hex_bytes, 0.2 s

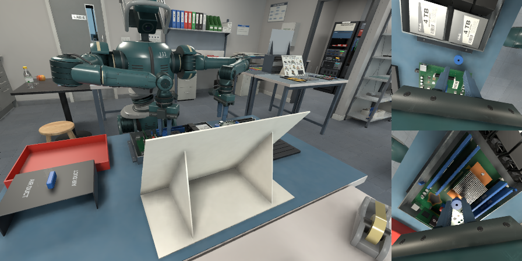R -111 356 691, 0 100 1, 99 0 -14, 23. L 145 340 859, -1 100 0, -43 0 90, 33. Base. Camera 419, 2 44 90, 100 -5 0

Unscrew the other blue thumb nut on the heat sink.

8008008008097FF2ACD6F800800800800800800B35800800800
